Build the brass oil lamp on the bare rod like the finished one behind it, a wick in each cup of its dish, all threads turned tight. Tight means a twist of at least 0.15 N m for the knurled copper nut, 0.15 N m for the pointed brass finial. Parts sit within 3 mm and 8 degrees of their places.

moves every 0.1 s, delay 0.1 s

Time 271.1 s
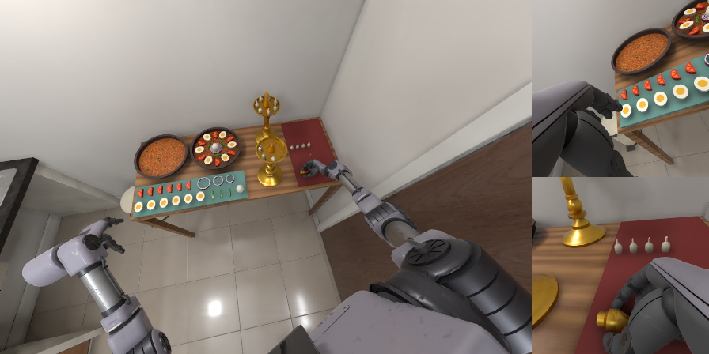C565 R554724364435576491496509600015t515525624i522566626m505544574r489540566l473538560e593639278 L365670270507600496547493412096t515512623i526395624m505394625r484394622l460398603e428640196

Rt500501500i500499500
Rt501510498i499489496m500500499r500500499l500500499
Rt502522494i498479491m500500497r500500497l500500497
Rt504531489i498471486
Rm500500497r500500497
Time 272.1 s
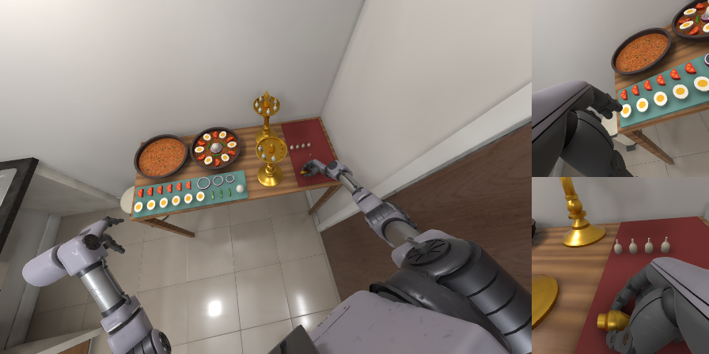C565 R554724364435576491496509600011t512527624i522562625m505544568r489541560l473538555e593639278 L365670270507600496547493412096t515512623i526395624m505394625r484394622l460398603e428640196

R500499500m500500497r500501497l500501498
R500496500
R500487500500499499500
R499475502500496496500t508530489m500501498r500501499l500501498
R493460507503488488500
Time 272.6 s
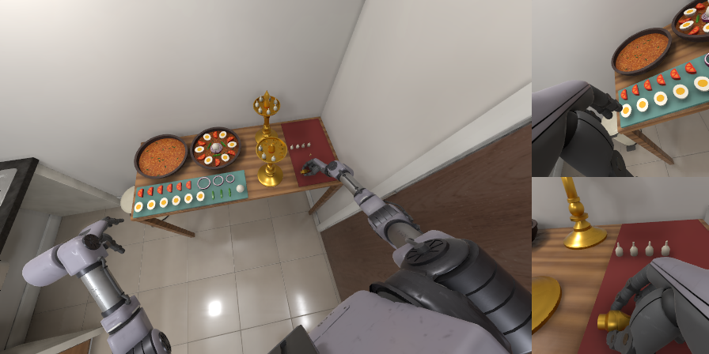C565 R554719364438577489493509599011t512527624i522562625m505544564r488542556l473539552e597638275 L365670270507600496547493412096t515512623i526395624m505394625r484394622l460398603e428640196

R487446514506481480500
R481440518509478476500
R478439520512476476500
R475441520514476477500
R473443518515476478500t509530488l500501500
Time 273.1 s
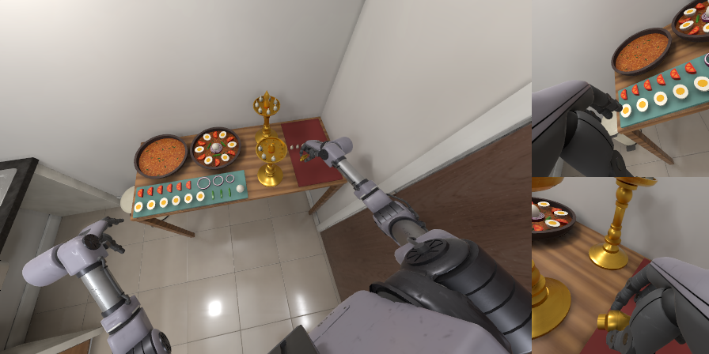C565 R547692372476596487461502592011t512527624i522562625m505545563r488543556l472539551e598636278 L365670270506600496547493412096t515512623i526395624m505394625r484394622l460398603e428640196

R471446515518475479500
R471452512519475482500
R471458507520475484500
R471462503522474486500
R470467497522474489500
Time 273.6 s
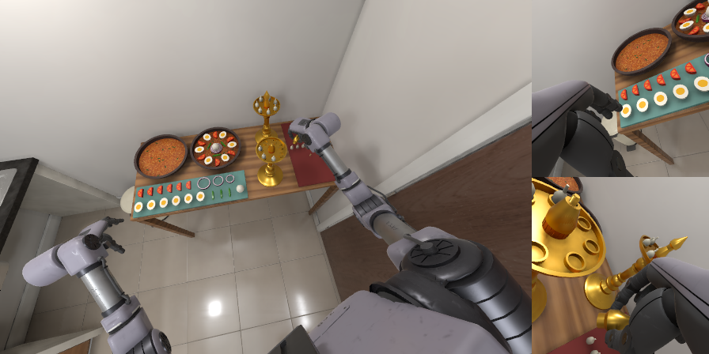C565 R533665379510597521423494563011t514527624i522562625m505545563r488543556l472540551e583638285 L365670270506600496547493412096t515512623i526395624m505394625r484394622l460398603e428640196

R470472493522473492500
R468476488523472495500
R466478483523472497500
R464482478522474499500
R465485476519477501500
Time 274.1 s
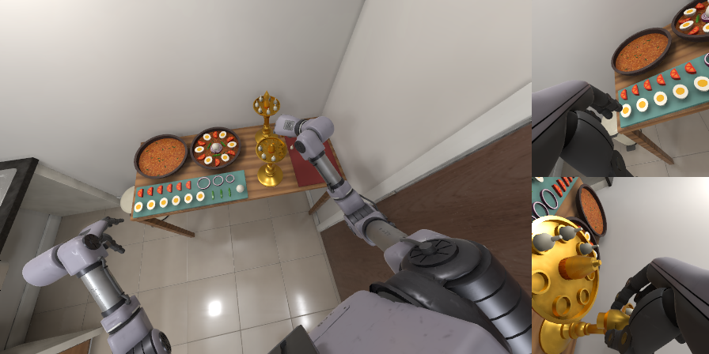C565 R513649373496575566401488508011t515527624i522562625m505545563r488543556l472540551e576644277 L365670270507600496547493412096t515512623i526395624m505394625r484394622l460398603e428640196

R474489481513484502500
R484492489507491502500
R493496496503496501500
R498499499
hold
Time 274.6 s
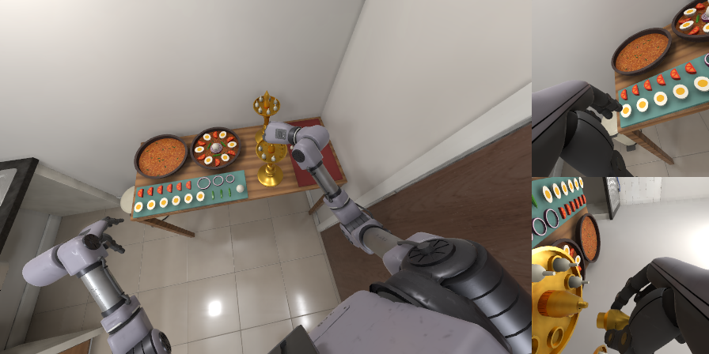C565 R504645368484565574401486490011t515527624i522563625m505545563r488543556l472540551e574646273 L365670270507600496547493412096t515512623i526395624m505394625r484394622l460398603e428640196

hold
R501501492
R503501484
R503502482499500501500
R502501487
R501501493
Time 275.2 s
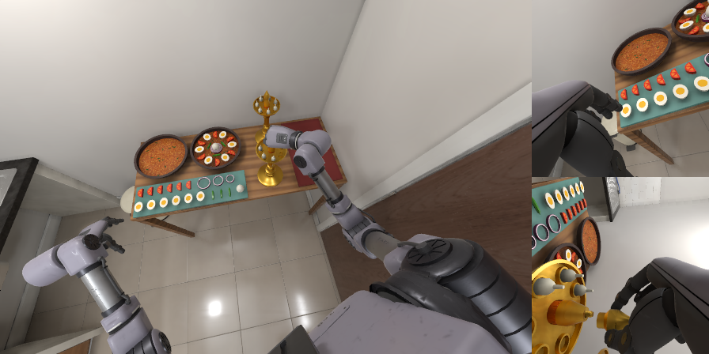C565 R505646363483565574402485490011t515527624i522562625m505545563r488543556l472540551e576647269 L365670270507600496547493412096t515512623i526395624m505394625r484394622l460398603e428640196

R500502498
R500505500
R500508500
hold
R500502500
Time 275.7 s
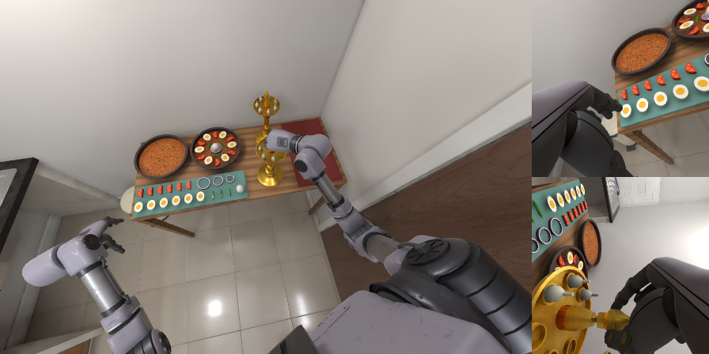C565 R505648361483566574402485490011t515527624i522563625m505545563r488543556l472540551e577648267 L365670270507600496547493412096t515512623i526395624m505394625r484394622l460398603e428640196

hold
hold
R501500500500499500500t503516496i498484495
R501500500500498500500t500501500i500499500
Rt500499500i500501500
hold
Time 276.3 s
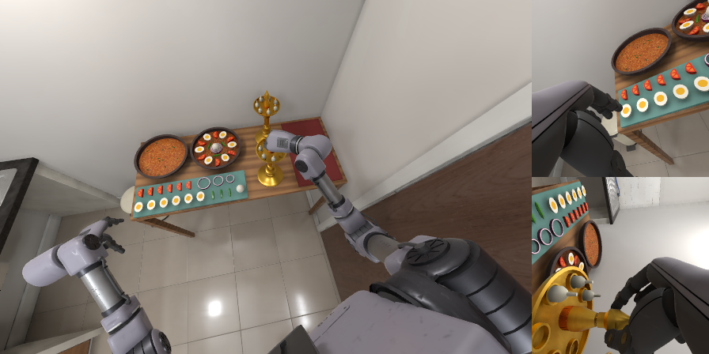C565 R505648361482565573402485489013t515527624i522565626m505545563r488543556l472540551e578648267 L365670270507600496547493412096t515512623i526395624m505394625r484394622l460398603e428640196

Rt500499499i500500499
Rt500499500
R500496501499500499500t500495500i500504500m500500501
R500492501496500498500t500496501i500505500m500499505r500498505l500499504
R499489503488496496500t500498500m500500506r500499505
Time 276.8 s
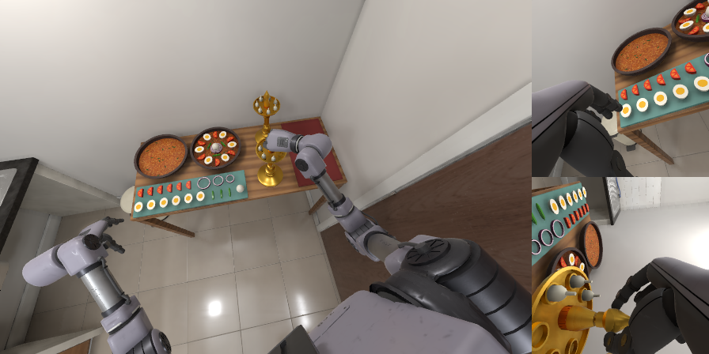C565 R506647361482567572402486489018t514523624i522568626m505545564r488543556l472540551e578647268 L365670270507600496547493412096t515512623i526395624m505394625r484394622l460398603e428640196

R499489504479491494500i500502500m500500506r500500506l500499504
R500489507473487492500t501501500m500500506r500499506l500499504
R501493507469485490500m500499505l500499504
R500497507468485487500i500499500l500499504
R498500506470485486500r500500501l500499502
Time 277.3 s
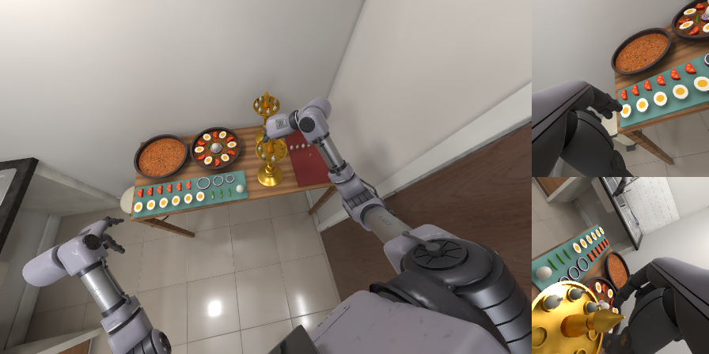C565 R506644362486595526404493472020t515522624i523570626m505543573r489540565l473538558e570633296 L365670270506600496547493412096t515512623i526395624m505394625r484394622l460398603e428640196

R497503504476487488500m500500501r500500501
R498507502483490490500
R499509500491495494500
R499508500
R500506500
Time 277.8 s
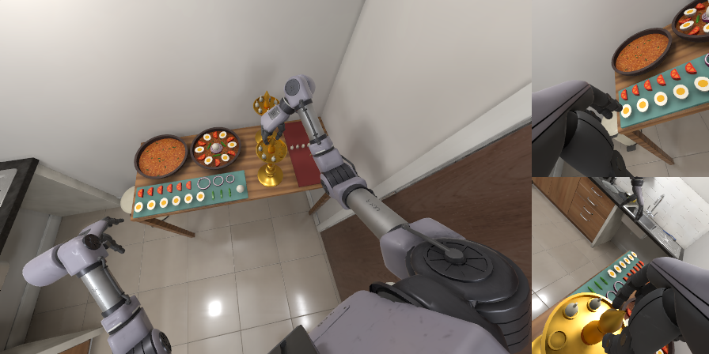C565 R505647362498600498409497459019t515522624i523570626m505543574r489540566l473538559e556624306 L365670270506600496547494412096t515512623i526395624m505394625r484394622l460398603e428640196

hold
R500500500
hold
Rt500501500i500498500
Rt500504500i500495500
hold
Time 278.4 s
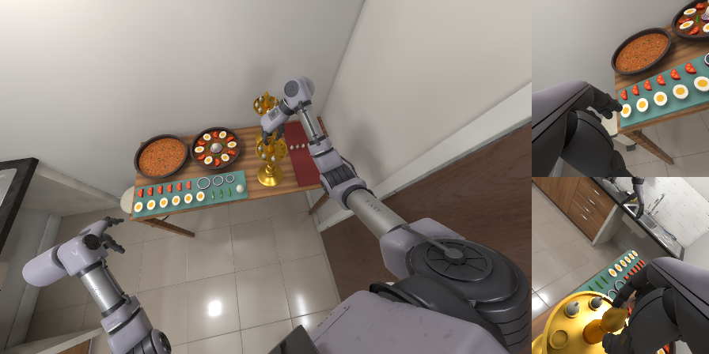C565 R505648362498600499409498459017t515524624i522568626m505543574r489540566l473538559e555625305 L365670270507600496547493412096t515512623i526395624m505394625r484394622l460398603e428640196

Rt500504500i500495500
Rt500504500i500500499
Rt500504500
Rt500503499i500494498
Rt501509498i499486497m500500497r500500498l500500498
Rt501515495i498480494r500500497
Rt501517495i498480494m500500497l500500497
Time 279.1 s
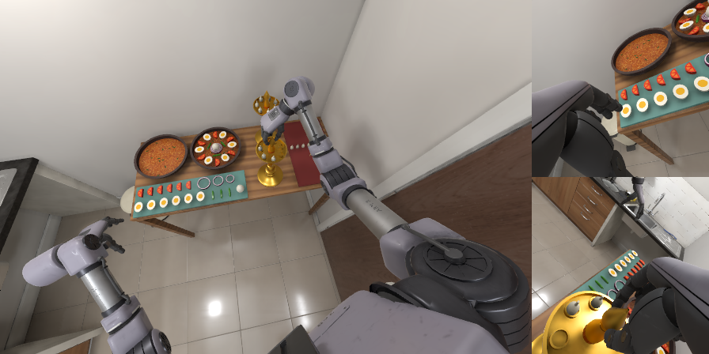C565 R505648362498600499409497459012t515528624i522565625m505543573r489540565l473538558e555625305 L365670270506600496547493412096t515512623i526395624m505394625r484394622l460398603e428640196

R501500501500502500500m500500497r500500497
R501500501500512500500t503517495m500500497r500500497l500500498
R501500501500525500500m500500497l500500498
R502500501500539500500m500500497r500500497l500500498
R502500501500549500500
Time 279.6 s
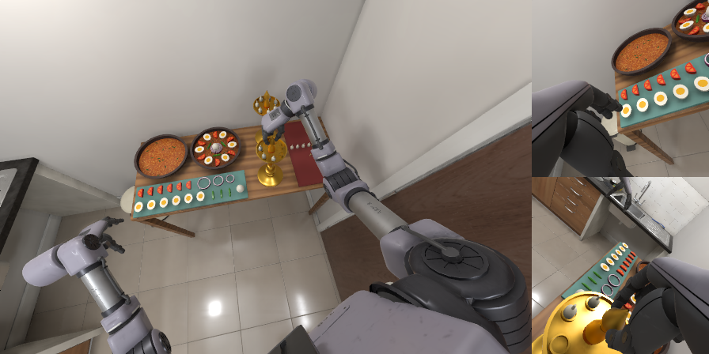C565 R505648362498600499403497477011t514528624i522564626m505543569r489540561l473538555e559628303 L365670270507600496547493412096t515512623i526395624m505394625r484394622l460398603e428640196

R502500500500554500500m500500497r500501497l500501498
R502500500501554500500
R502500500501554499500m500500497r500501498l500501498
R502500500500553499500
R501500499500555499500
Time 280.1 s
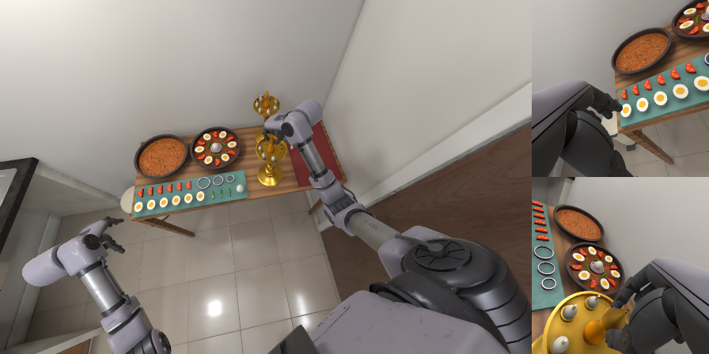C565 R506648362498600501432498574011t514528624i522564626m505544564r488541557l473539552e553643282 L365670270507600496547493412096t515512623i526395624m505394625r484394622l460398603e428640196

R501500499500555499500m500501499r500501499l500501499
R501500499500554499500
R501501499500553498500
R500500499500554498500
R500500499500553498500
